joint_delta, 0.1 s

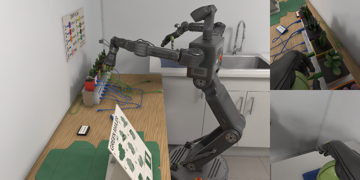R joints -2 99 15 127 -97 55 -111, 430 -299 198, 11 41 -90, 96 -27 0, 96, tips 15 -12 123, 21 106 124, 4 106 125, -13 107 122, -28 104 102. L joints 102 27 -107 56 75 -98 152, 644 322 137, 41 -1 -91, 44 -88 20, 9, tips 17 -30 107, 18 -64 108, 6 -43 74, -10 -41 64, -22 -40 58. Torso joints 431. Base. Camera -402 1703 764, 45 -79 -41, -87 -50 -1

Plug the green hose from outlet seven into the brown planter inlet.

R497502501499500498500500t500500500i500500500 L509523495569475509553499t500500500i500500500m500500500r500500502l500500500
